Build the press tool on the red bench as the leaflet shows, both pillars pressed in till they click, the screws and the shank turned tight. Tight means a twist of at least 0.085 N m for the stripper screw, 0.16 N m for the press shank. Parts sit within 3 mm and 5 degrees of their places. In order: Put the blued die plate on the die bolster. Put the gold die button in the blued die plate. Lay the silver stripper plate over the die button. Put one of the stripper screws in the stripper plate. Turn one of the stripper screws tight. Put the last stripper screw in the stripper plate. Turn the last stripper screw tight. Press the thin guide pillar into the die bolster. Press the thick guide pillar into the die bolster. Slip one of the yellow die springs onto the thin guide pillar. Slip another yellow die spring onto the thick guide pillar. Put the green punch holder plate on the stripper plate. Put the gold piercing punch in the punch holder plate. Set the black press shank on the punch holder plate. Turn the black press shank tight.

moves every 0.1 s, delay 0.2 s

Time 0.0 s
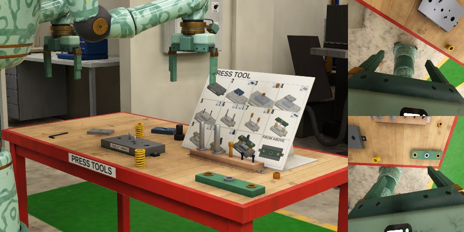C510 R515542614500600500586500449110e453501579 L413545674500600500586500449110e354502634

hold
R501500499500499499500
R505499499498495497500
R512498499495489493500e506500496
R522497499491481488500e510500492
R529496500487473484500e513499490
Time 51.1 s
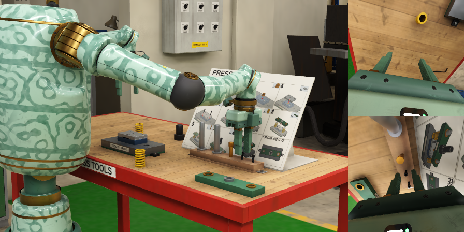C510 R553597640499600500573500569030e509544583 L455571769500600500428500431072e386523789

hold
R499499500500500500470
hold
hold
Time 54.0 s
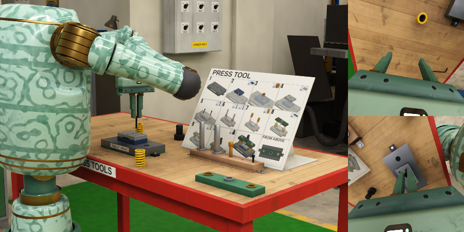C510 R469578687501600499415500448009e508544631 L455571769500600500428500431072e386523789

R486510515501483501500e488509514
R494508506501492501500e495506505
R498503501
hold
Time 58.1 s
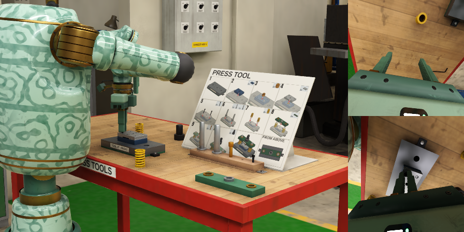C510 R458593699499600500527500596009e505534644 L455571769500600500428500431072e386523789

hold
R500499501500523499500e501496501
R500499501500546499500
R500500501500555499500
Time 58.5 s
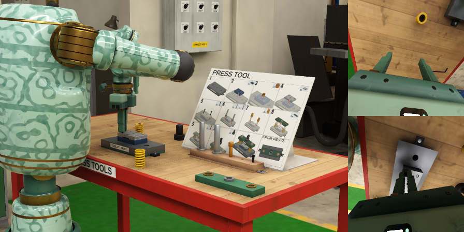C510 R458593699500600500536501593009e505533644 L455571769500600500428500431072e386523789

R500500500500555499500e501485503
R499500500499555499500
R499500500499556499500
R499500500500556499500e499486504
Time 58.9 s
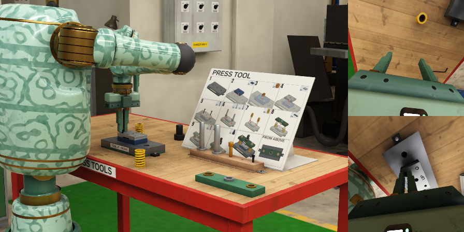C510 R458593699500600500592500539009e506528645 L455571769500600500428500431072e386523789

R499500500500555499500
R499500500500555500500
R499500500500555500500e498486504
R499500500499555499500
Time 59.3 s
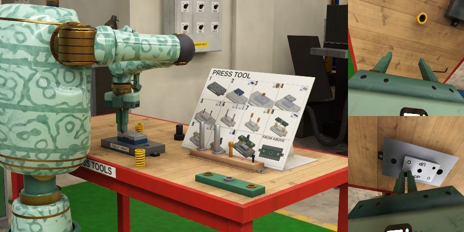C510 R457593699500600500590500457009e505521647 L455571769500600500428500431072e386523789

R499500500499555499500
R499500500500555499500e497487504
R499500500500551499500
R499500500500532500500
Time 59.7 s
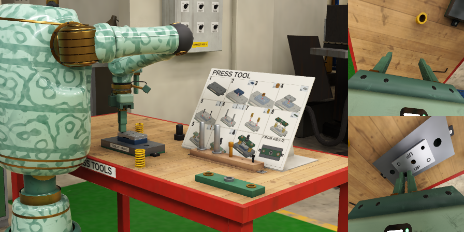C510 R457593699501600500530500405009e504514649 L455571769500600500428500431072e386523789

R499500500500512500500
hold
hold
R499500500500499500512
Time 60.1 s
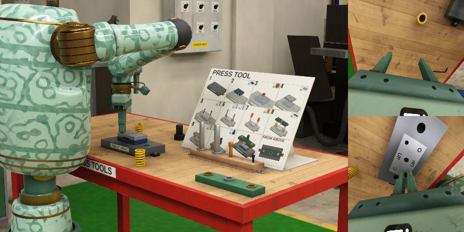C510 R457593699501600500490500400009e503510650 L455571769500600500428500431072e386523789

hold
hold
hold
R500499499500496501500
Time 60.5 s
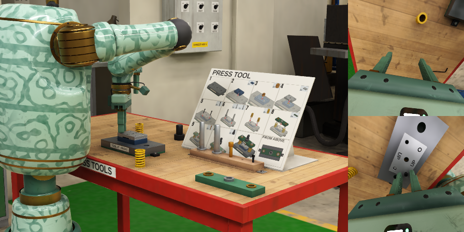C510 R457593699501600500491500400021e503510650 L455571769500600500428500431072e386523789

R500499500500475501500
R500499500501453501500
R501499500501443501500
R501500499500441500500e504520494
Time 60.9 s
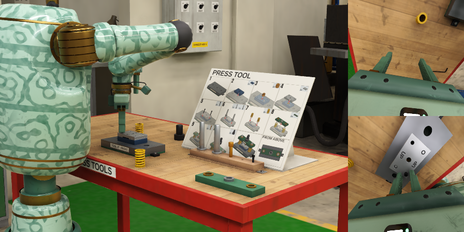C510 R457593699500600500517500401021e503512650 L455571769500600500428500431072e386523789

R500500500501440500500
R500499500501440501500
R500499500500441501500
R500500500500441500500
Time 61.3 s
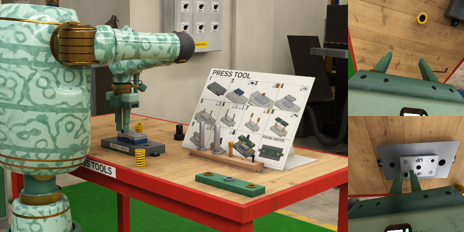C510 R458593699500600501587500451021e505520647 L455571769500600500428500431072e386523789

R499500500501441500500e500518497
R499500500501441501500
R500500500501441501500
R500500500501441501500
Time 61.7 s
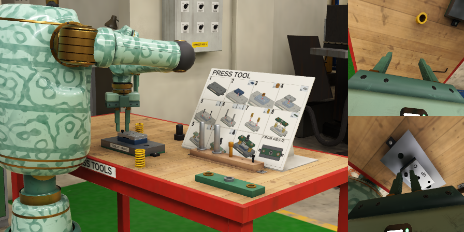C510 R457592699500600500593500537021e506526646 L455571769500600500428500431072e386523789

R499500499500440500500e497517497
R499500499501441500500
R500500500501441501500
R500500500501440501500
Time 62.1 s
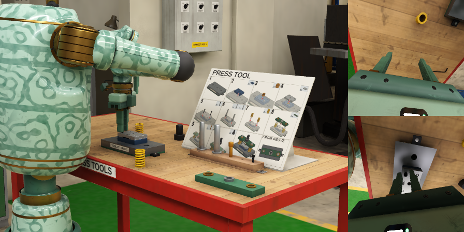C510 R458592699500600500529500596021e505533644 L455571769500600500428500431072e386523789

R500499500501440500500e496517498
R499499500501441500500
R499500499500441501500
R500500499500441501500e494517497
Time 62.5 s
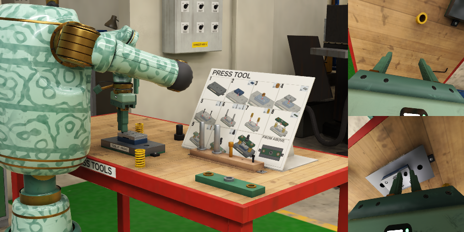C510 R458592699500600500443500582021e504540643 L455571769500600500428500431072e386523789

R500500500501441501500
R499500500501440501500
R500500500501441500500e492517498
R500500500501441500500
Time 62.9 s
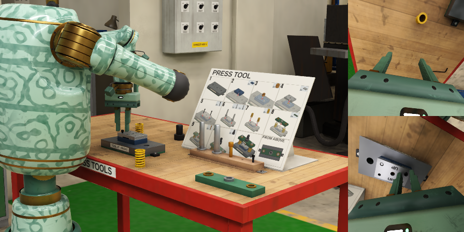C510 R458592699500600499400500508021e501547642 L455571769500600500428500431072e386523789

R499500500501441501500
R499499500501445501500e490517498
R500500500501466500500
R500500500500488500500
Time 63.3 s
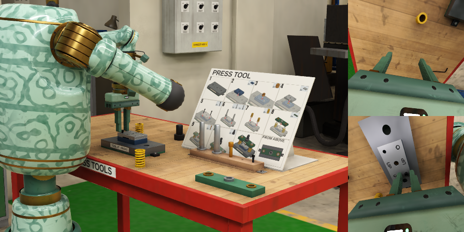C510 R458592699500600500431500428021e498554641 L455571769500600500428500431072e386523789

hold
hold
R500500499500500500480
hold
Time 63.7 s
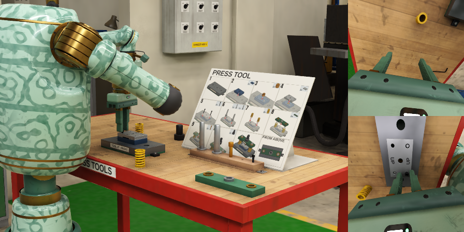C510 R458592699500600500447500415021e496557641 L455571769500600500428500431072e386523789

hold
hold
R501499501500505499500
R501499500500525499500
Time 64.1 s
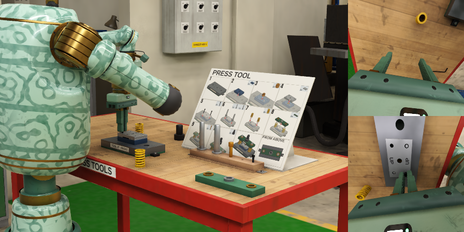C510 R458593699500600500448500415009e496558640 L455571769500600500428500431072e386523789

R501500500500547499500
R501500500500558499500e509484501
R501500500499560499500
R501500499499560499500e508483503
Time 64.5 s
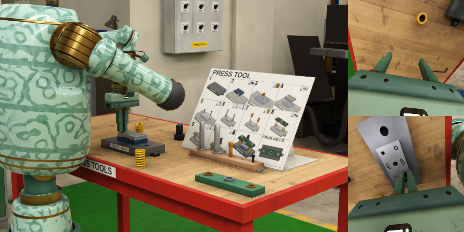C510 R458593699500600500414500448009e498554641 L455571769500600500428500431072e386523789

R501500499499560499500
R501500499499559499500e506484503
R500500499499559498500
R500500499499559498500e505483504
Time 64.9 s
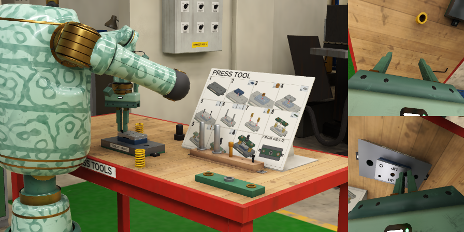C510 R458593699499600500406499535009e502547642 L455571769500600500428500431072e386523789

R500500499499560499500
R500500499499559500500
R500500499499559499500e503485503
R500500500499559499500
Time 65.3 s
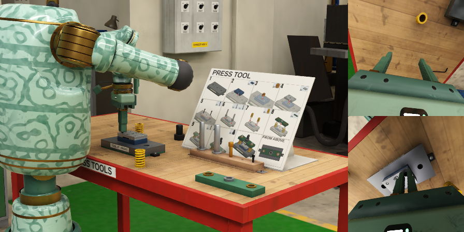C510 R458593699500600500469500595009e504540643 L455571769500600500428500431072e386523789

R500500500499560499500
R500500500499559499500e502485504
R500500500499559499500
R500500500499559499500
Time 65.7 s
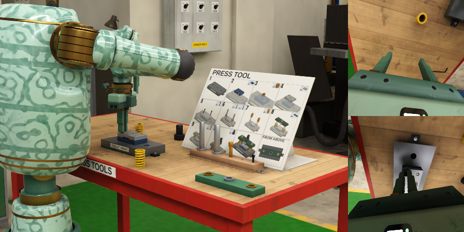C510 R458593699500600500554500584009e505532644 L455571769500600500428500431072e386523789

R500500501500559499500e500485503
R500500501500560499500
R500500501500560499500
R501500501500559499500e499485504
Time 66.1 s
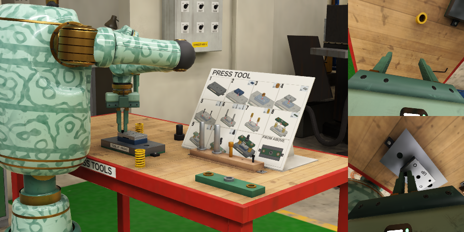C510 R458593699500600500599500511009e506526646 L455571769500600500428500431072e386523789

R501500501499559499500
R501500501499559499500
R501500501500559498500e497484505
R501500500500559498500
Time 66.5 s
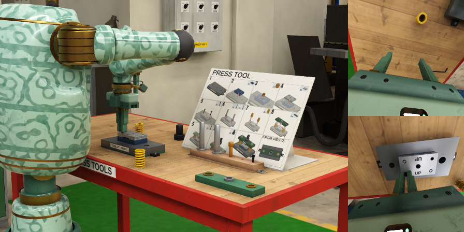C510 R457593699499600500570500429009e505519648 L455571769500600500428500431072e386523789

R502500500500556499500
R502500500500535499500
R502499500500512499500
hold
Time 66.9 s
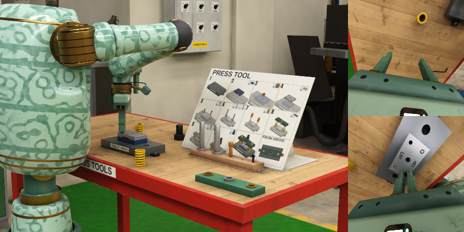C510 R457593699499600500496500400009e504511649 L455571769500600500428500431072e386523789

hold
R502499500500499499511
hold
hold
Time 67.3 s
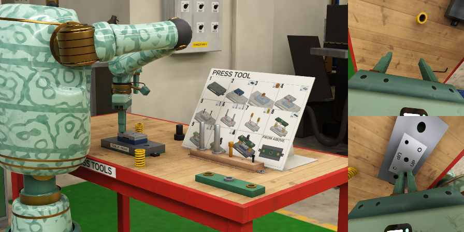C510 R457593699500600500491500400009e503510650 L455571769500600500428500431072e386523789

hold
R499500499500496500500
R499500499500475500500e502510498
R499500500500453501500
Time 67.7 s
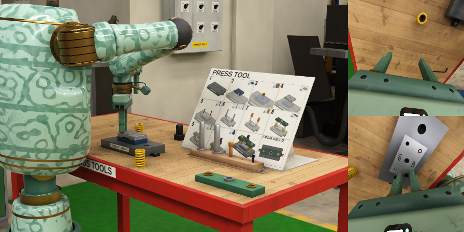C510 R458593699500600500492500400020e503510650 L455571769500600500428500431072e386523789

R500500500500443501500
R499500500501441501500
R499499500501440501500e503519495
R500500500501440500500
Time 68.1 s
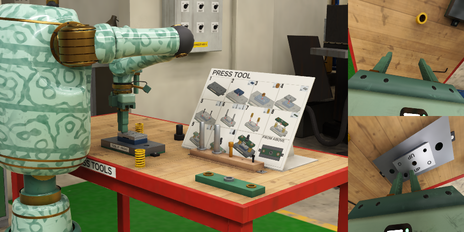C510 R458593699500600500557500418020e505515648 L455571769500600500428500431072e386523789

R500500500500441500500
R499500500500441501500
R499500500501441501500e500518496
R500500499501440501500
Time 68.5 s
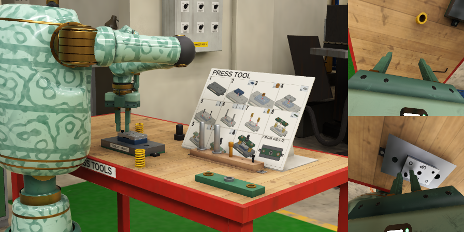C510 R458593699500600500600500493020e506522647 L455571769500600500428500431072e386523789

R500500499501441500500
R500500500501441500500e498517497
R500500500500441500500
R500500500500440501500
